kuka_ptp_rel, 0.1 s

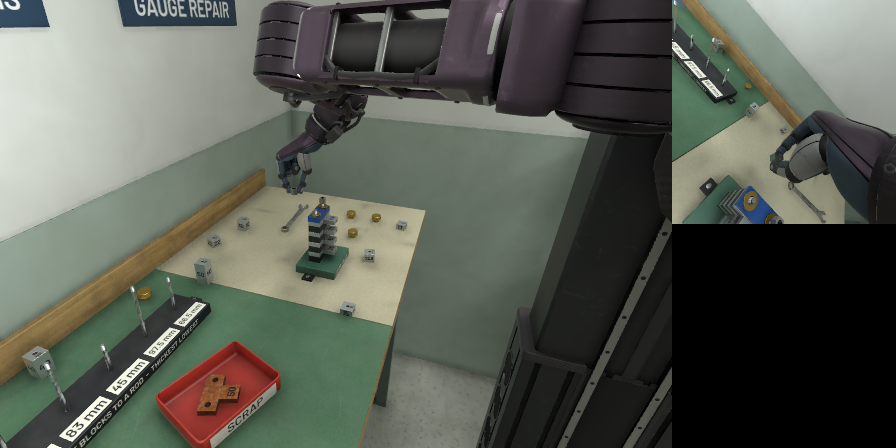R joints 94 101 106 82 -56 -81 -112, -235 -574 1046, 0 0 -100, 18 -98 0, 2, tips 13 28 104, 13 49 106, 6 37 53, -8 34 48, -18 35 43. Torso joints 817. Base. Camera 413 -270 1344, -84 -28 -47, -32 95 2

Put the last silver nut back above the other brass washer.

PTP_REL {A1 -2.13, A2 1.90, A3 3.96, A4 -0.38, A5 -1.95, A6 0.38, A7 -2.70}
GRIP(0.0)
SET_ring({ring_x -0.4, ring_y 0.9, ring_z -0.7})
